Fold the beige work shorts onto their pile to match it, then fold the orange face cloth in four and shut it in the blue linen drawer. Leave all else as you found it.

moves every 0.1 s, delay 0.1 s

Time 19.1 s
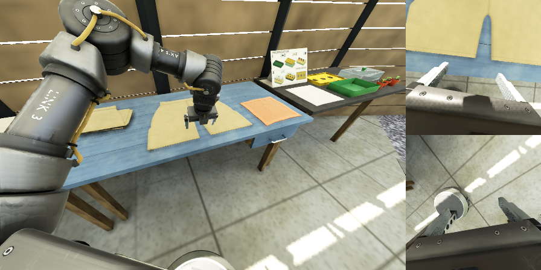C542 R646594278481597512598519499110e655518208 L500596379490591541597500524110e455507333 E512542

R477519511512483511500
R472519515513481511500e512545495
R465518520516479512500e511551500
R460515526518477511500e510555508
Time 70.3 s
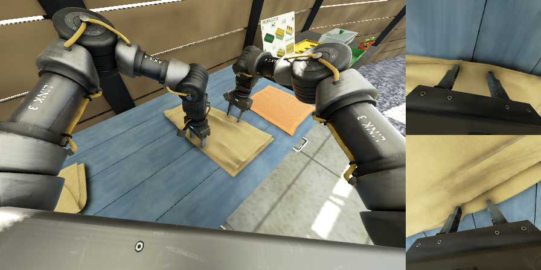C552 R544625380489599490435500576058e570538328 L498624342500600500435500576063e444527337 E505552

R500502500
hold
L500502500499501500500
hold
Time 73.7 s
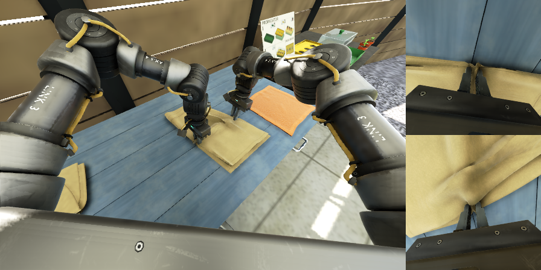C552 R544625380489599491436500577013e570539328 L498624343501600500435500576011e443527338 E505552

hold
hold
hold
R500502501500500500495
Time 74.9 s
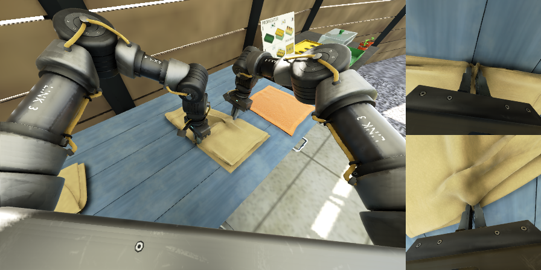C552 R544624380489599491436500577007e570538328 L498624342501600500435500576010e443526337 E505552

R500486500 L499487500
R500482500 L499483500e499485496
R500480500 L499481500e499483495
R500479499 L500479500
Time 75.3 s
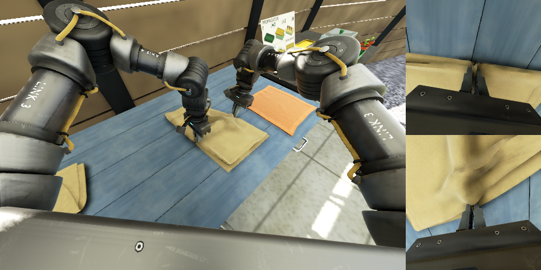C552 R544618380489599491436500577006e571533327 L498618342500600500436500577007e443521336 E505552

R500478499 L500480499
R500478500 L500479499
R499478500 L500479499
R500480500 L500480499
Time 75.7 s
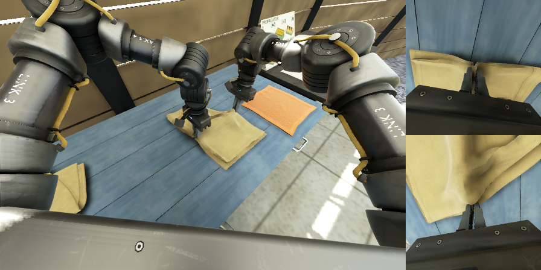C552 R543609380489599491436500577006e570528326 L498609342500600500436500577007e442515334 E505552

R500480500 L500481500
R500482500 L500482500
R500483499 L500484500
R500485499 L500486500
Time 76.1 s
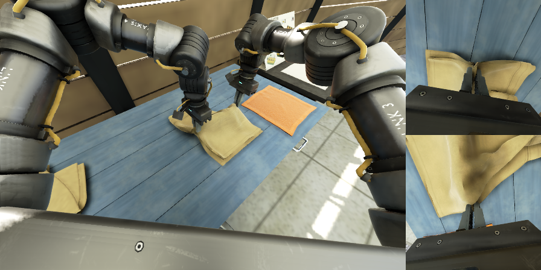C552 R543601380489599491436500577006e568523325 L498602342500600500436500577007e441510332 E505552

R500489500 L500488499
R500493500
L499497500
hold
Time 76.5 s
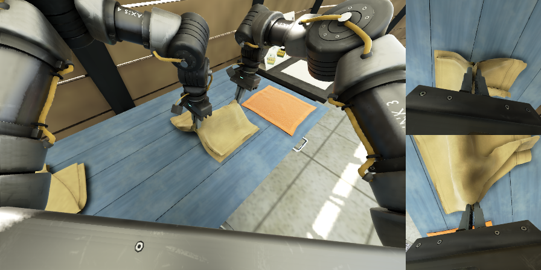C552 R543597380489599491436500577006e567522325 L498598342500600500436500577007e441508331 E505552

L500500500
hold
hold
hold
R500501499 L500500499
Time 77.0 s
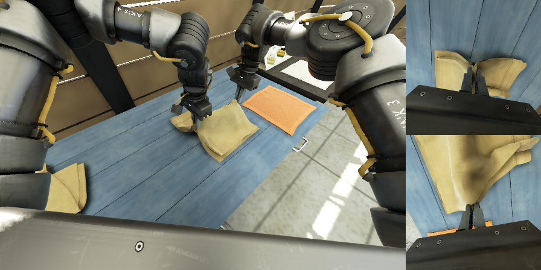C552 R543597380489599491436500577006e567521325 L498598342500600500436500577007e441508331 E505552

hold
R501500500
hold
hold
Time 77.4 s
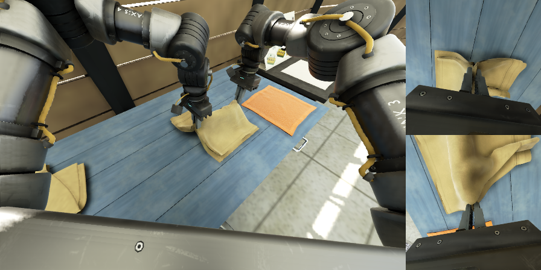C552 R544598380489599491436500577006e568522325 L498598342500600500436500577007e441509331 E505552

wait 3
R500498500 L500498500
R500494500e499493499 L500494500e501492499
R500489499e500487499 L500489499e501486499
R500483499e500482500 L500483499e500482500
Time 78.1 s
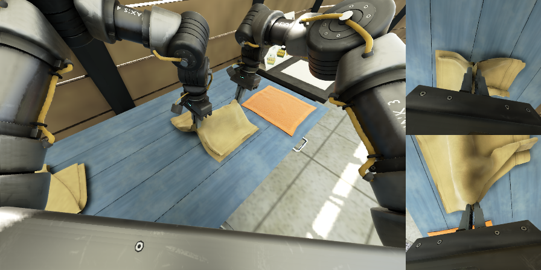C552 R543597380490599491436500577006e568521324 L498597342500600500436500577007e441508330 E505552

R500478499e500479500 L500478499e500479500
R500474500e498476499 L500474500e499476499
R500474500e498476499 L500474500e499476499
R500475500e498477499 L500475499e499477499
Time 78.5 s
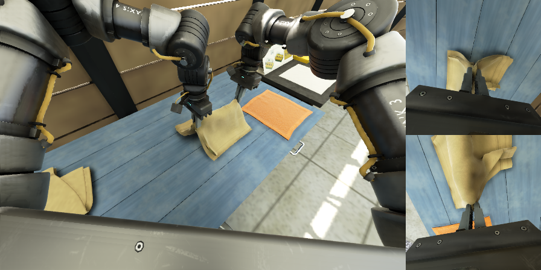C552 R543596380489599491436500577006e567520324 L498596342500600500436500577007e441507330 E505552

R500478500e499479500 L500478499e500479500
R500479500e500479500 L500479499e500479500
R500480500e500479500 L500480500e500479501
R501478500e500478500 L500479500e500478500
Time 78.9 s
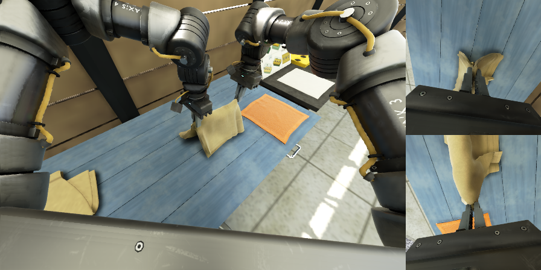C552 R543596380489599491436500577006e567520324 L498596342500600500436500577007e441507330 E505552

R500477499e500478500 L500478500e500478500
R500478499e500478500 L500478499e500478500
R500479499e499479500 L500478499e499479500
R500479500e499479500 L500479499e499480500
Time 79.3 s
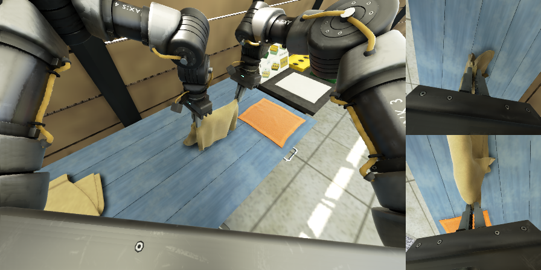C552 R543596380490599491436500577006e567521324 L498596342500600500436500577007e441508330 E505552

R500478500e499479500 L500479500e499479500
R500479500e500479500 L500479500e500479500
R500479499e500480500 L500479499e500479500
R501480499e500480500 L500480499e500480500
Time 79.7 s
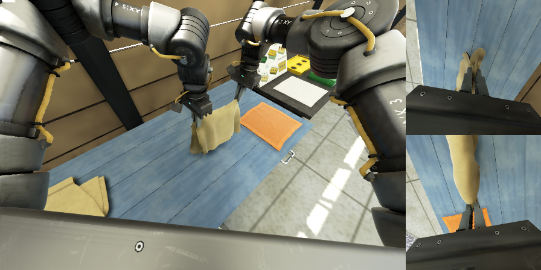C552 R543596380490599491436500577006e567520324 L498596342500600500436500577007e441507330 E505552

R500480500e500480500 L500480500e499480500
R500480500e499480500 L500480500e499480500
R500480500e499480500 L499480499e499480501
R500482500e501480501 L499482499e500481501
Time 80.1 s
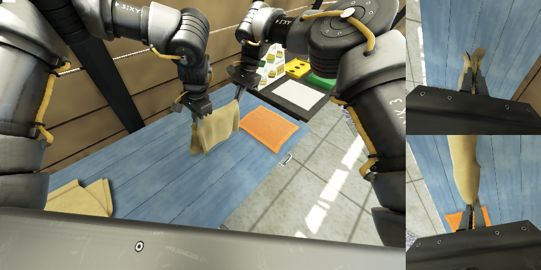C552 R543596380490599491436500577006e567520324 L498596342500600500436500577007e441507330 E505552

R500486499e502483501 L500486499e500484502
R500492499e501490501 L500492500e501490501
hold
L500499500
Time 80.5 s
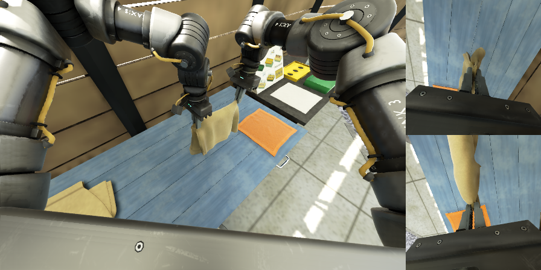C552 R543598380490599491436500577006e568521325 L498598342500600500436500577007e441508331 E505552

hold
hold
hold
hold
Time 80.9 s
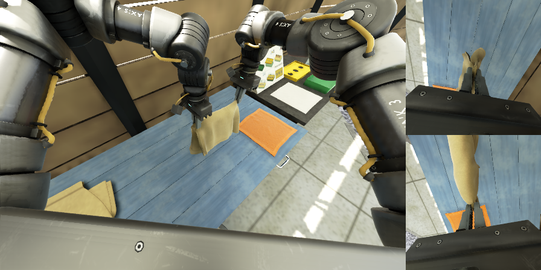C552 R543598380489599491436500577006e568521324 L498598342500600500436500577007e441508331 E505552

hold
hold
hold
hold
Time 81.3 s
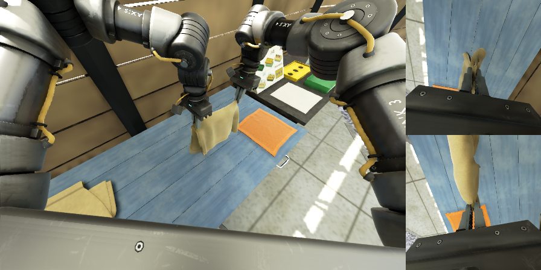C552 R543598380489599491436500577006e568521324 L498598342500600500436500577007e441508331 E505552

hold
hold
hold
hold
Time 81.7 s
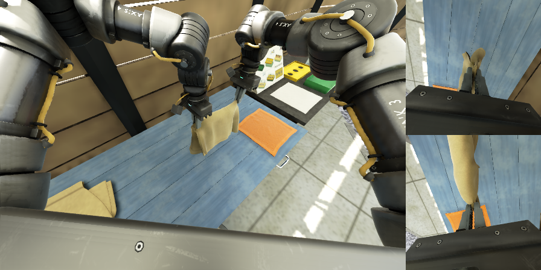C552 R543598380489599491436500577006e568521324 L498598342500600500436500577007e441508331 E505552

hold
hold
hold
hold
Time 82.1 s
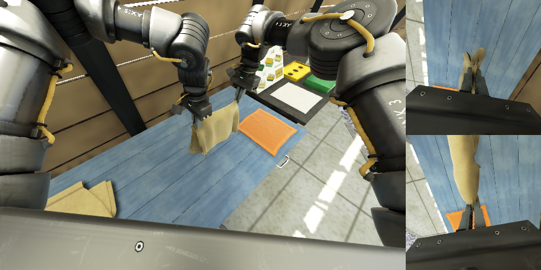C552 R543598380489599491436500577006e568521324 L498598342500600500436500577007e441508331 E505552

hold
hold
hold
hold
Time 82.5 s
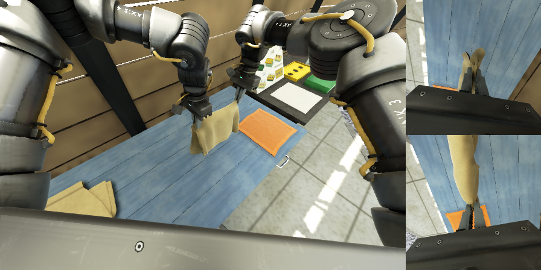C552 R543598380489599491436500577006e568521324 L498598342500600500436500577007e441508331 E505552

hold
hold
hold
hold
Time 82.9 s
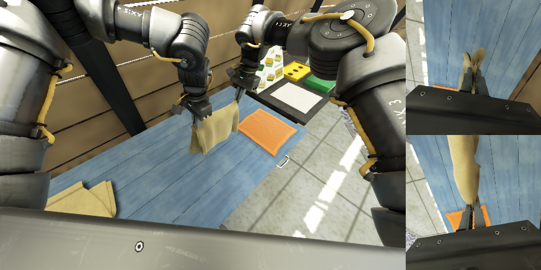C552 R543598380489599491436500577006e568521324 L498598342500600500436500577007e441508331 E505552

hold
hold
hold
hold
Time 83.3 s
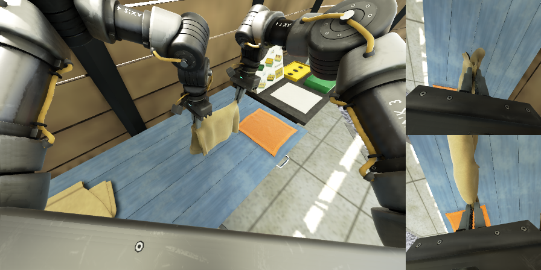C552 R543598380489599491436500577006e568521324 L498598342500600500436500577007e441508331 E505552

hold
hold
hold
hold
